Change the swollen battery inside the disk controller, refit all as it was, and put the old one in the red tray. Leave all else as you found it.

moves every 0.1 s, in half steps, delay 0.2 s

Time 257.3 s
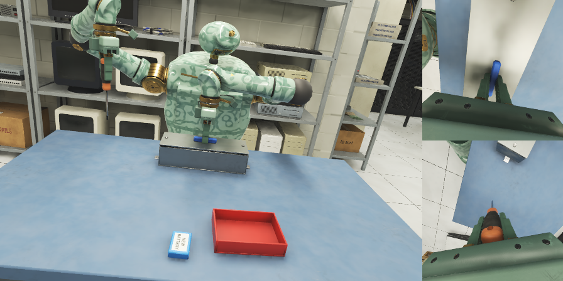C522 R423552488500600500559500419031e384526542 L508596488500600500501500400014e580544492

L499494502
hold
hold
L511482493
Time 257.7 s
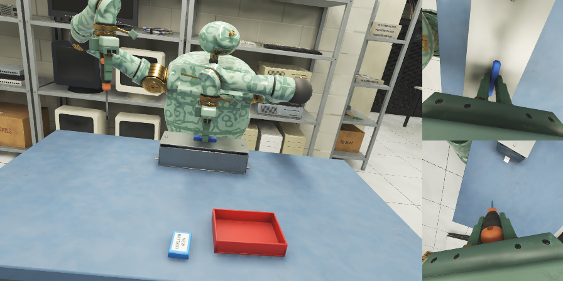C522 R423552488500600500559500419031e384526542 L508595488500600500501500400014e580543492

L522468482
R501498502 L546474464
L571490446e556516508
L582498435
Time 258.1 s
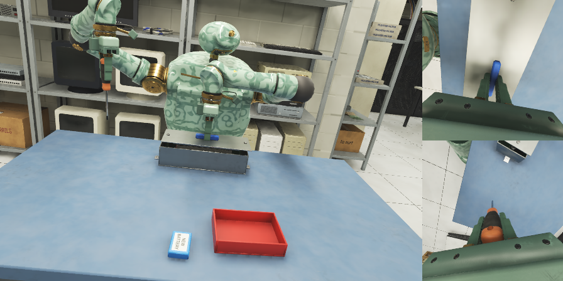C522 R423552488500600500559500419031e384526542 L511591485500600500500500400014e585542493

L583498433
L582496435
L582496435
L583498433
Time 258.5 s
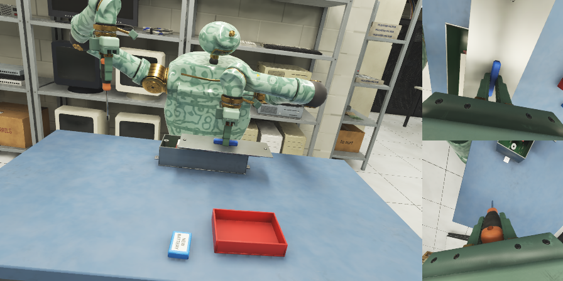C522 R423552488500600500559500419031e384526542 L529591471500600500500500400014e598546496

L582498435
L582496435
L582496435
L583498433
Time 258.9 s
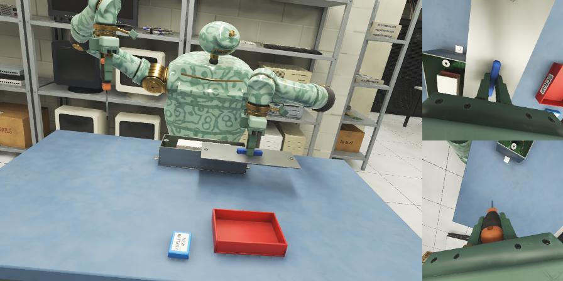C522 R423552488500600500559500419031e384526542 L550591454500600501500501400014e605550499

L581498432
L580504436498500501500
L574514441
L548548460
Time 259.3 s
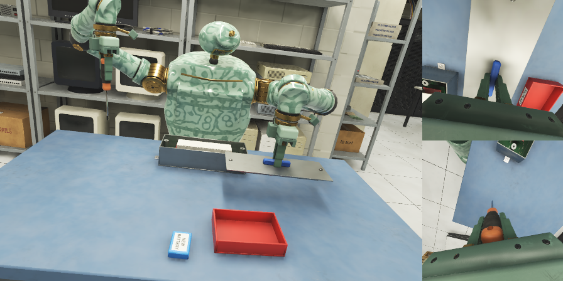C522 R423552488500600500559500419031e384526542 L568591439499600501500501400014e606553499

L518582482
L503586497
L498570501
L497548503
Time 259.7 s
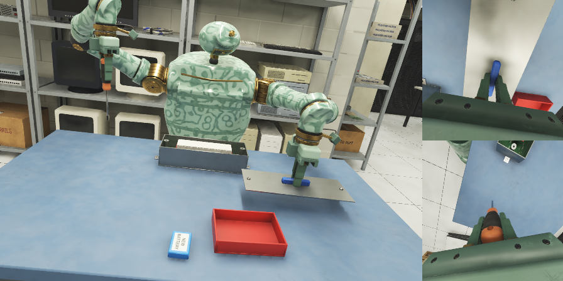C522 R423552488500600500559500419031e384526542 L575604433499600500500500400014e606563498

L499528502
L499512502
hold
hold
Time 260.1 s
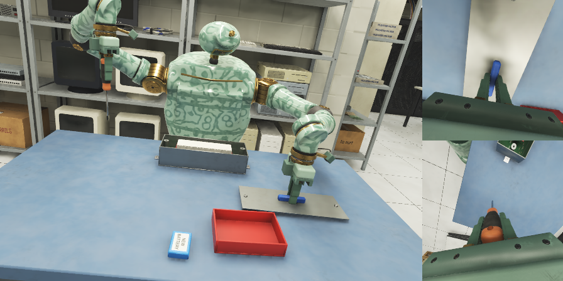C522 R423552488500600500559500419031e384526542 L575615433500600500500500400014e606567499

hold
L499500502500500500522
hold
hold
L500498500
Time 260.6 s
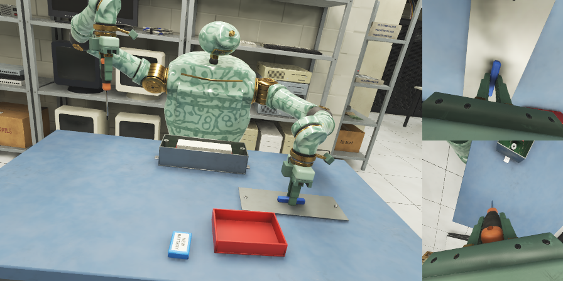C522 R423552489500600500559500419031e384526542 L575615434500600500500500400028e606567499

L500494500
L500476500
L501452502
L499424502
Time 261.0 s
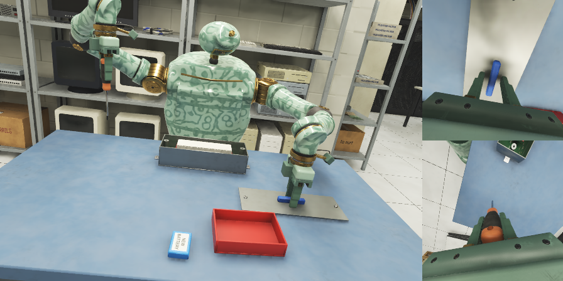C522 R423552488500600500559500419031e384526542 L575614433500600500500500400036e606566498

L496404505500500500536
L475410522
L452430542
L435460558
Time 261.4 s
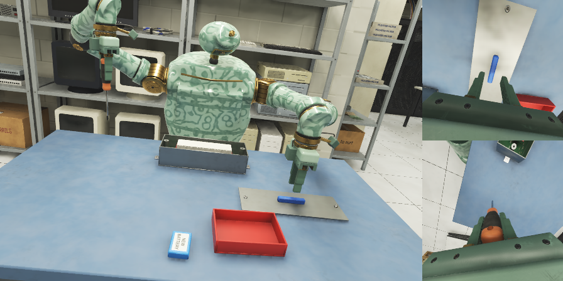C522 R423552488500600500559500419031e384526542 L572595435500600500500500400072e605556498

L424486567
L418498571
L418500571
L418500571
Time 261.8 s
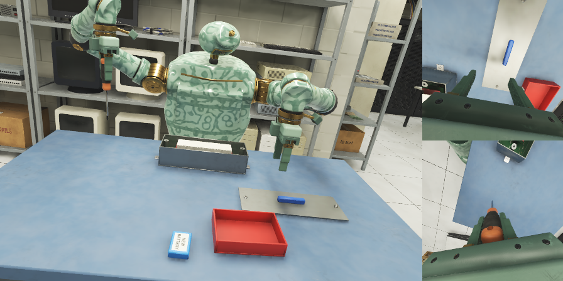C522 R423552488500600500559500419031e384526542 L556589449500600499500499400072e606550499

L416500571
L415502573e469490486
L417500573502500501500e463490485
L416500571
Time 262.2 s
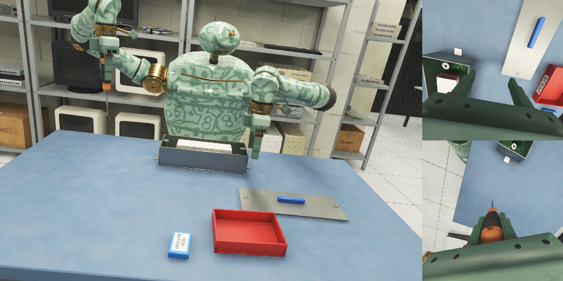C522 R423552489500600500559500419031e384526542 L541589462500600499500499400072e601547498

L416500571
L418500571
L424500567
L438498554
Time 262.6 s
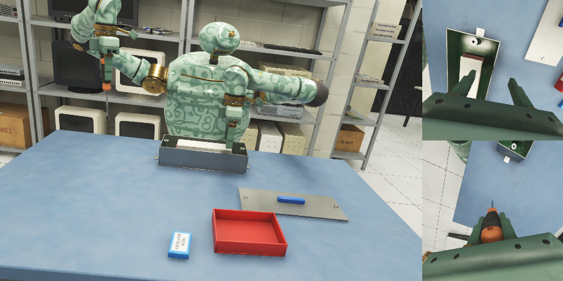C522 R423552489500600500559500419031e384526542 L520590480500600499500499400072e590543494

L457498537
L480500519
L494500507
hold
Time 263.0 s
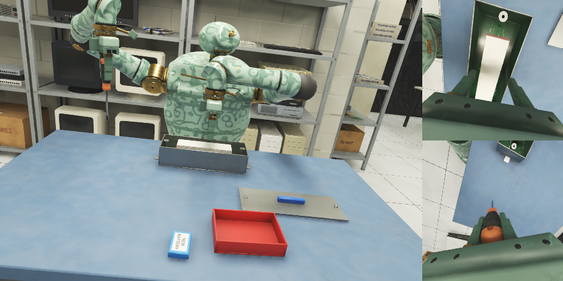C522 R423552489500600500559500419031e384526542 L510589488500600500500500400072e582540493

hold
L499516502
L499532502
L500540500
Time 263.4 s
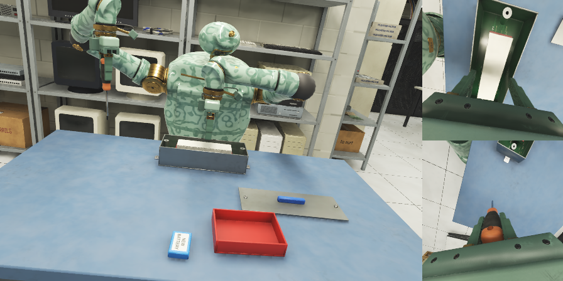C522 R423552489500600500559500419031e384526542 L510591488500600500500500400072e582541493

L500544500
L502540501
L501532502e504532495
L499516502
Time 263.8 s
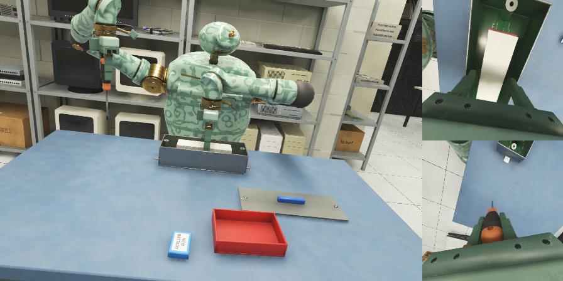C522 R423552489500600500559500419031e384526542 L510600488500600500500500400072e582547491

hold
hold
L501500502500500500479
hold
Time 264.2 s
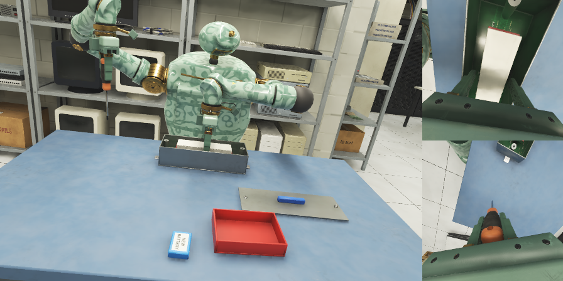C522 R423552489500600500559500419031e384526542 L510603488500600500500500400069e582550491

hold
L500498500
hold
hold
hold
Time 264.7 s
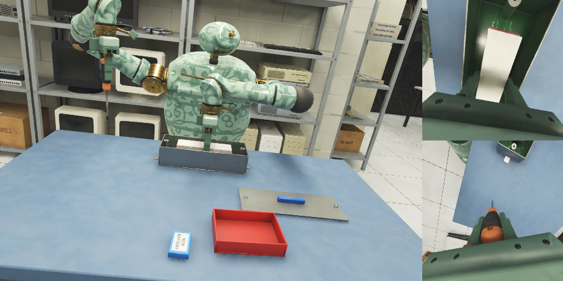C522 R423552489500600500559500419031e384526542 L510603488500600500500500400054e582550491

L499478502
L501458498
L501448477
L500446452
L499466427
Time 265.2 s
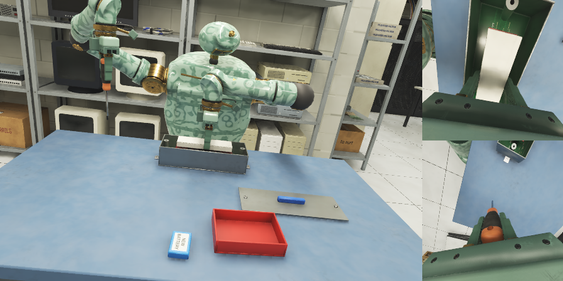C522 R423552489500600500559500419031e384526542 L510595486500600500500500400054e582545492

L500488408
L502498402
L500500402
L501500400
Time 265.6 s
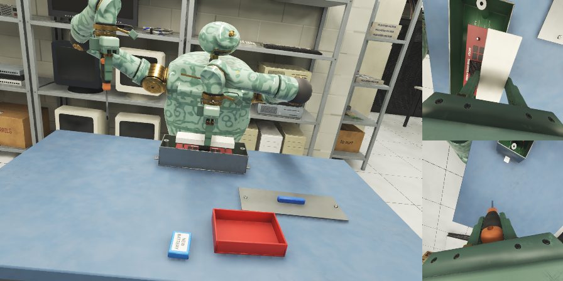C522 R423552488500600500559500419031e384526542 L510591470500600501500501400054e577545491

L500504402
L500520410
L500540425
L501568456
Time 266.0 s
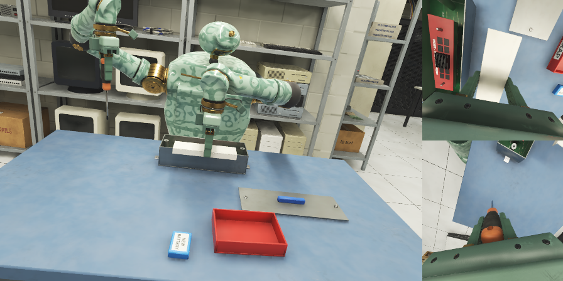C522 R423552489500600500559500419031e384526542 L510592446500600501500501400054e566549490

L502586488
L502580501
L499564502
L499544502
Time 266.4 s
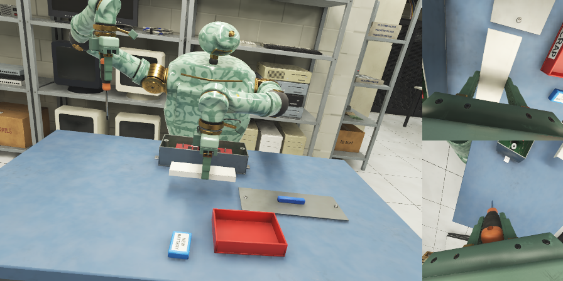C522 R423552488500600500559500419031e384526542 L510608441500600500500500400054e563560489

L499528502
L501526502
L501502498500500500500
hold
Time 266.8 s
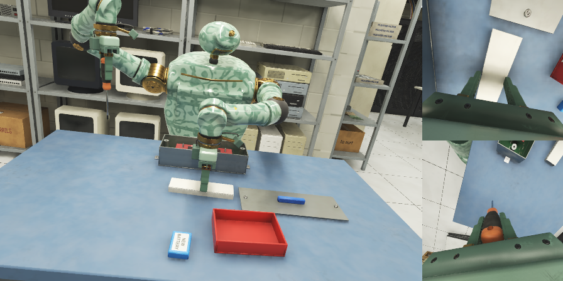C522 R423551489500600500559500419031e384526542 L510612441500600498500498400051e564562489

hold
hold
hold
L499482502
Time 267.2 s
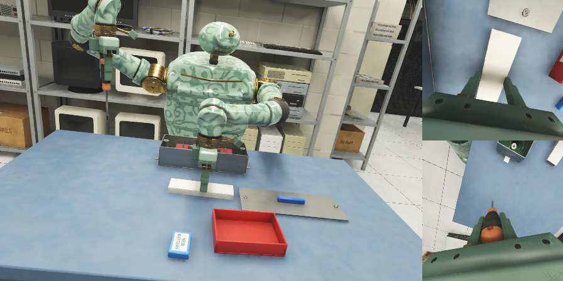C522 R423552489500600500559500419031e384526542 L510612440500600498500498400051e564562489

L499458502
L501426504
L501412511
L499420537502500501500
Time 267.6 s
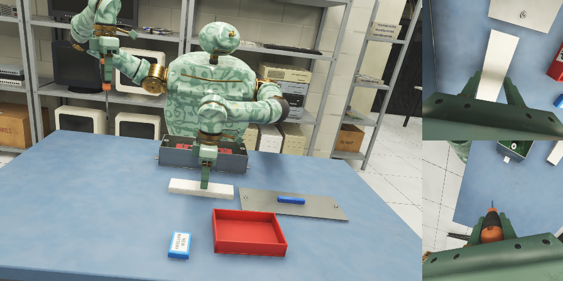C522 R423552488500600500559500419031e384526542 L510606440500600498500498400051e563557489

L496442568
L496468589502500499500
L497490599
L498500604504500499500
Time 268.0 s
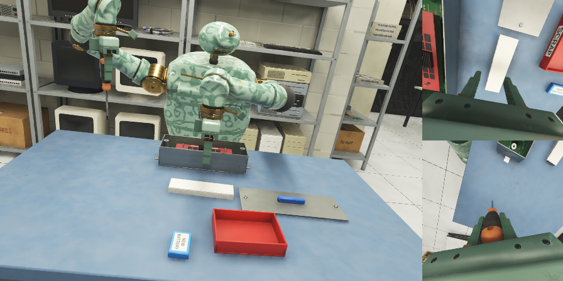C522 R423552488500600500559500419031e384526542 L509591450500600498500498400051e571548490

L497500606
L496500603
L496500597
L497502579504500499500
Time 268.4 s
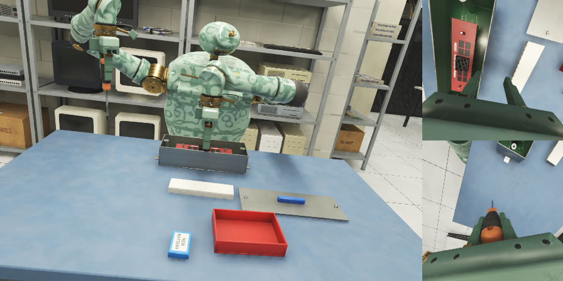C522 R423552488500600500559500419031e384526542 L509590473500600499500499400051e578544492

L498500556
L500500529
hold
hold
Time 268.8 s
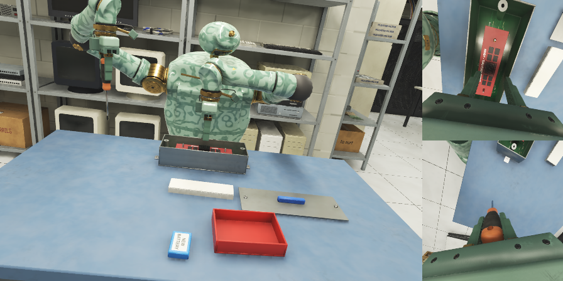C522 R423552489500600500559500419031e384526542 L508591487500600501500501400051e580541493

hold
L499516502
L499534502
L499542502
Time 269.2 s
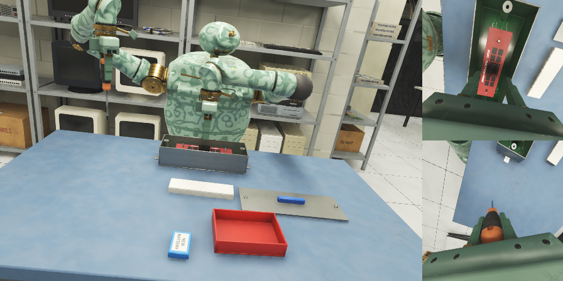C522 R423552489500600500559500419031e384526542 L508591487500600501500501400051e580542492

L499542502
L501538502
L501530502499500502500
L499516502
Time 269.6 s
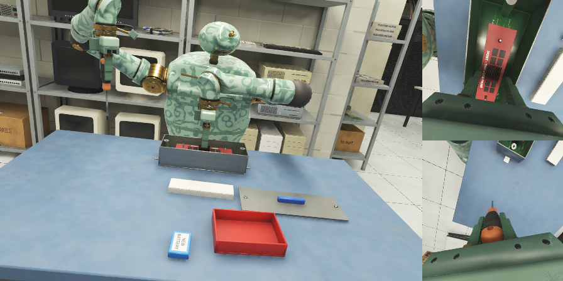C522 R423552489500600500559500419031e384526542 L508601488500600501500501400051e580548491

hold
L500500500
L502500501500500500475
hold
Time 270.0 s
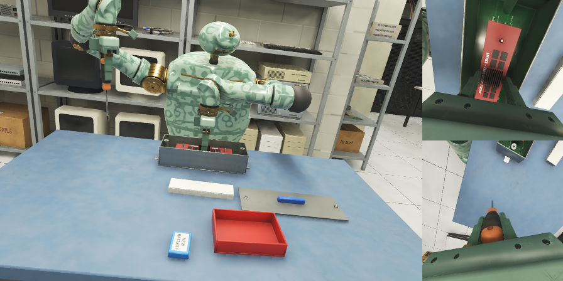C522 R423552489500600500559500419031e384526542 L508603488500600501500501400051e580550491

hold
hold
hold
L499500502500500500493
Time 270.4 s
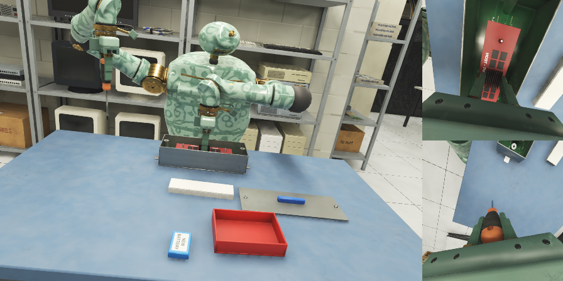C522 R423552489500600500559500419031e384526542 L508603488500600501500501400031e580550491

L499500502500500500504
hold
hold
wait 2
L499478502
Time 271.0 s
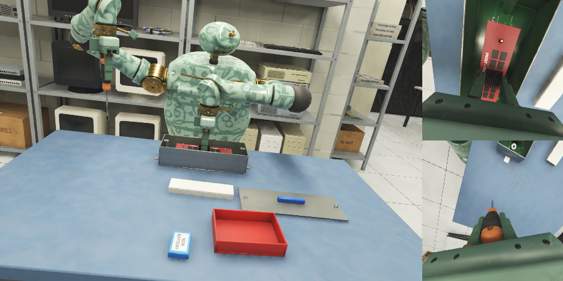C522 R423552489500600500559500419031e384526542 L508603488500600501500501400031e580550491

L504454499502500501500
L525442493
L552442486
L578464477e570492519
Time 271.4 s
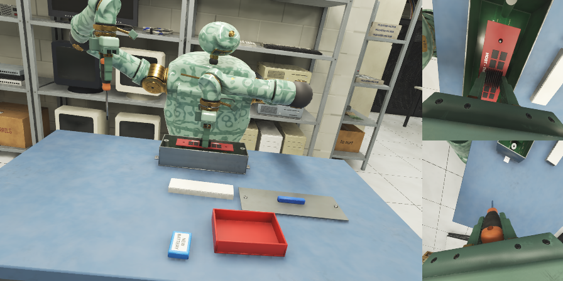C522 R423552489500600500559500419031e384526542 L512594487499600502500502400031e583544492

L596488472
L603498470
L603498470499500498500
L603500470
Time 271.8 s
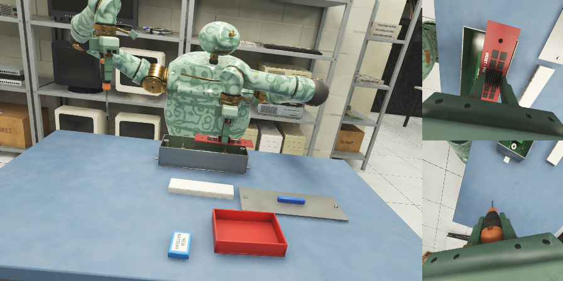C522 R423552488500600500559500419031e384526542 L532591480499600502500502400031e600544497

L603502470
L603500470
L603500470
L603500470
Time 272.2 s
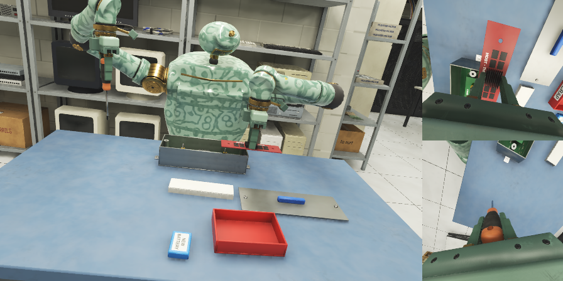C522 R423552488500600500559500419031e384526542 L552591474499600501500501400031e616548506

L603502470
L599510469498500499500
L590524473
L555556483e521548519
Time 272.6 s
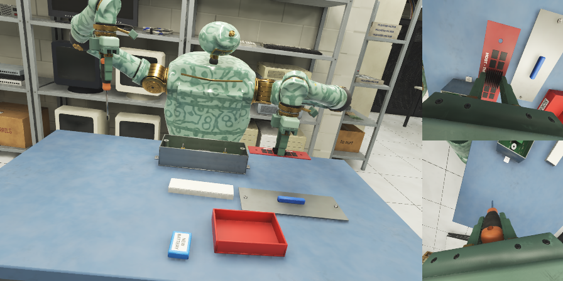C522 R423552489500600500559500419031e384526542 L577593467499600501500501400031e627552515

L521586494
L504590501
L499574502
L499550502
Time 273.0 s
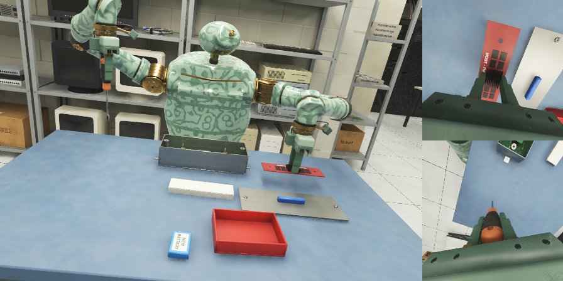C522 R423552488500600500559500419031e384526542 L582608465500600501500501400031e630563518

L499530502
L499514502
hold
hold
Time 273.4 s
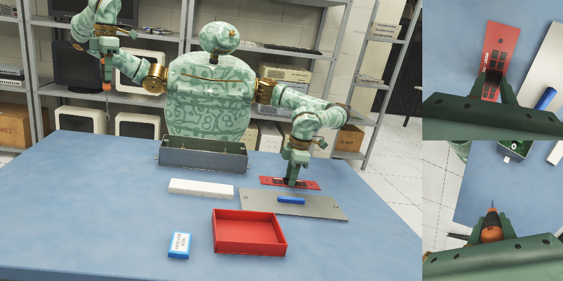C522 R423552489500600500559500419031e384526542 L582616465500600500500500400031e630567519

L499500502500500500519
hold
hold
hold
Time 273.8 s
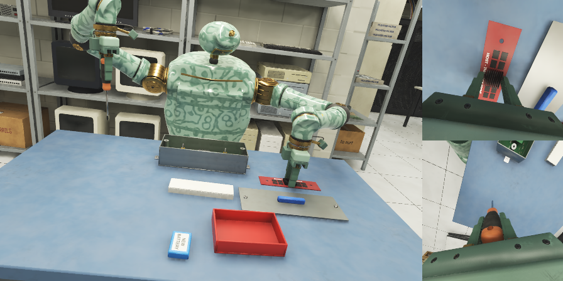C522 R423552489500600500559500419031e384526542 L582616465500600500500500400050e630567519

L500488500
L500466500502500501500
L500438500
L499414502
